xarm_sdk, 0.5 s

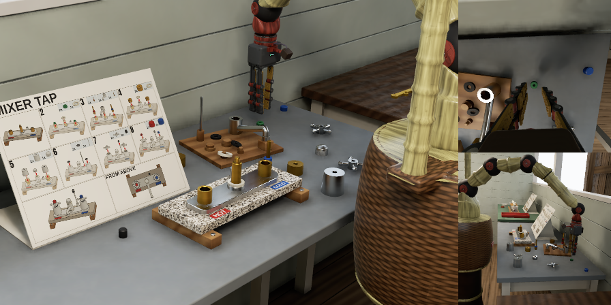R 751 -103 68, -1 0 -100, 18 -98 0, 34. Base. Camera -809 1242 810, 72 -57 -40, -60 -80 4
arm.set_servo_cartesian([750.9, -102.5, 67.9, -180.0, 0.8, 10.5])
arm.set_gripper_position(219)
base.move(0.0, 0.0, 0.0)

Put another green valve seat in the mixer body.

arm.set_servo_cartesian([749.8, -101.3, 54.9, -180.0, 0.4, 10.0])
base.move(0.0, 0.2, 0.0)
